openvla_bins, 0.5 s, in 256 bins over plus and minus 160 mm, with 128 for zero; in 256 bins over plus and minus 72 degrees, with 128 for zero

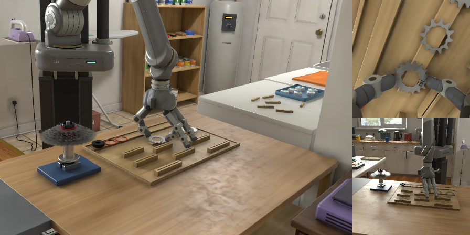R -64 67 1340, -6 94 32, 94 16 -30, 52, tips 0 -39 163, 30 120 161, 0 36 167, -30 116 164. Base. Camera 529, 7 -94 -32

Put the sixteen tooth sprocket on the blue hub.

110 90 92 129 109 121 62 128 131 127 128 119 134 128 124 127 128 118 134 128 128 128
